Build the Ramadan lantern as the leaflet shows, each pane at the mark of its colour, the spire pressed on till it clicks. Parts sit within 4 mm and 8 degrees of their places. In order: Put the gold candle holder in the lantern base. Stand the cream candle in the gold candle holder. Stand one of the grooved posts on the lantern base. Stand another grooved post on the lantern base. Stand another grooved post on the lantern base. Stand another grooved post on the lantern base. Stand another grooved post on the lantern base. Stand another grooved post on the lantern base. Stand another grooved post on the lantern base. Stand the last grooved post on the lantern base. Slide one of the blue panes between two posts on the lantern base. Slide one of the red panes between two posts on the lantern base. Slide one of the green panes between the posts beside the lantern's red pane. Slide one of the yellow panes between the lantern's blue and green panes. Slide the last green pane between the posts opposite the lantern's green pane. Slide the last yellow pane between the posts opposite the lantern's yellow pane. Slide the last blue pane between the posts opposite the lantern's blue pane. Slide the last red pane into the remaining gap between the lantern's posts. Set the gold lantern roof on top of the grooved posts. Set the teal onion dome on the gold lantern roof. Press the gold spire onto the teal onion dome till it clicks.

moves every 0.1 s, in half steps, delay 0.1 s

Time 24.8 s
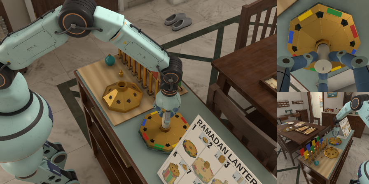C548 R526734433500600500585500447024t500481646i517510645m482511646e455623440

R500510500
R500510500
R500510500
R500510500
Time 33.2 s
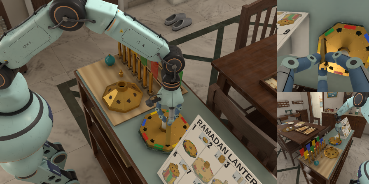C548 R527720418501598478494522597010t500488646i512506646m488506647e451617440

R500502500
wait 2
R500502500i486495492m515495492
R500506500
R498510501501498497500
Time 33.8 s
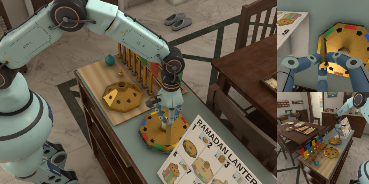C548 R527721418501598478494522597010t500488646i512506646m489506647e451617440

R500510500
R500508500
R500506504
R500502509
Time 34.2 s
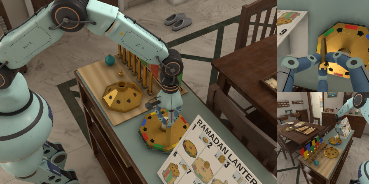C548 R527723418503598478494522597010t500488646i512507646m489506647e451617440

R499500507
R499500498505500502500
R500500491510500502500
R502500486512500501500
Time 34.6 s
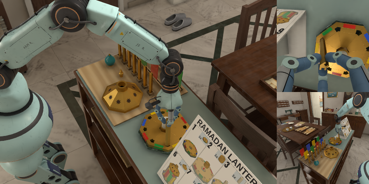C548 R527723418502598481493519598010t500488646i512507646m489506647e451617440

R500500487512500501500
R500500487512500501500
R500500487511500499500
R501502488509500500500
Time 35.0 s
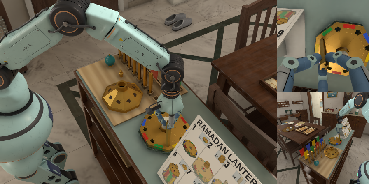C548 R527723415502600490493510599010t500488646i512507646m489506647e452618435

R501504488509500500500
R501504488509500500500
R501504488509500500500
R501506488507500501500t500507497i485495493
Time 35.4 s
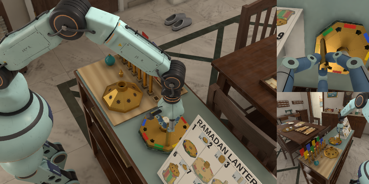C548 R527724413502600496493504600010t500488646i512507646m489506647e452619433

R500506491507500501500
R500506491506500499500
R499508494
R499508498
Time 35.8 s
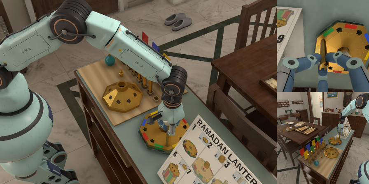C548 R527726411502600501493499600010t500488646i512507647m489506647e453621430

R500506500501500502500
hold
hold
Rt500506497m514495492
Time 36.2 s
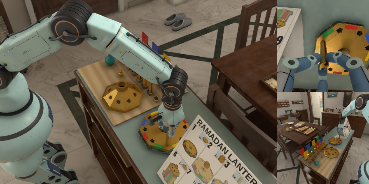C548 R527726411501600501493499600011t500488646i512507647m488507647e453621430

Rt500503499i493498497m507498497
Rt500499500i501500500m499500500
Rt500498500i502501500m498501500
Rt500496500i504502500m497502500
Rt500494500i505503500m495503500
Rt500494500
Rt500496500i502501500m497502500
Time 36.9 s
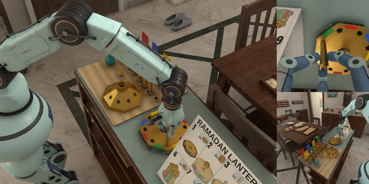C548 R527726411501600501493499600018t500484646i516509647m485508647e453621430

hold
hold
R500496500
R500482500
R499464503t500497500i502502499m497502499
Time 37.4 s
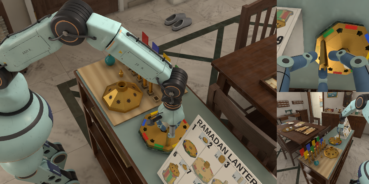C548 R527726411501600501493499600025t500480646i518510647m482510647e453621430

R496452515500502500500
R493448535500508500500t500497500i502502500m498501500
R486456572498524501500
R480468604498542501500
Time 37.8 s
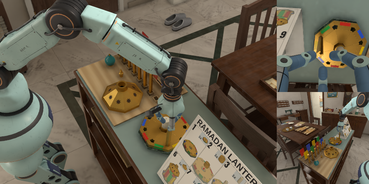C548 R526715417502600501498499600030t500477646i520512646m480512646e448614435

R477478623501554502500
R474486627501562502500
R475490629501564502500
R476494631501566502500
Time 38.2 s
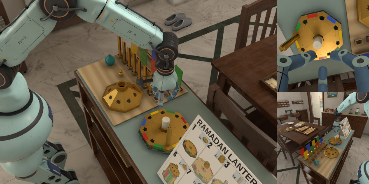C548 R522711440501600500533500594031t500477646i520512647m480512647e444609444

R476500631501566502500
R475504629500564500500
R477508616500554500500
R479514597503542501500
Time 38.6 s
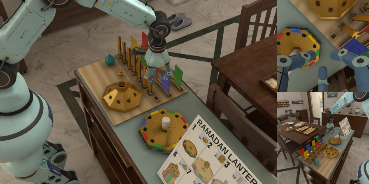C548 R516711468501600499574500568031t500477646i520512647m480512647e440607457

R486520572503526501500
R492524546500512500500
R496524524500504500500
R497524508
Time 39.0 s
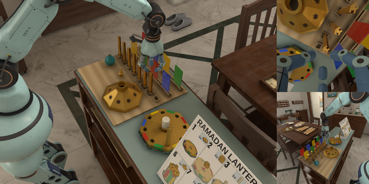C548 R513715485500600499586500550031t500477646i520512647m480511647e440609464

R500520500
R502514499
R500508500
hold
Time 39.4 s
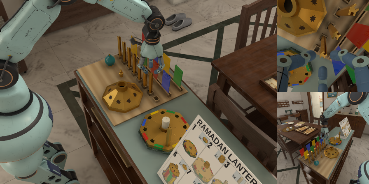C548 R513719486500600499587500550031t500477646i520512647m480511647e442611465

hold
hold
R499520498
R499538498500502500500t500504500i497498500m503498500
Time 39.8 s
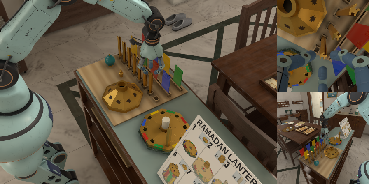C548 R513720486500600500587500550031t500477646i520512647m480511647e442611465

R502540499t500503499i496497498m505497498
R502528499502500499500t500503500i497498500m503498500
R500516500t500502499i496497498m504498498
Rt500499501i501500501m499501501
